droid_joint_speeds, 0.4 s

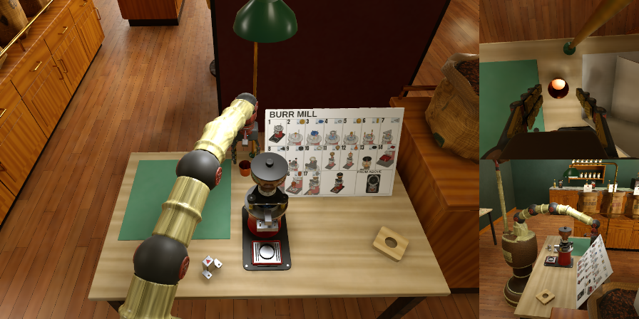R joints 75 59 9 40 0 71 -17, 239 -799 97, 0 0 -100, -85 -53 0, 76. Torso joints 144. Base. Camera -226 -37 1084, 36 -56 -75, -85 -53 -1

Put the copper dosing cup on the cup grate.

[0.00, 0.01, 0.01, 0.00, 0.00, -0.03, 0.00, 0.43, 0.000, 0.000, 0.000, 0.000]
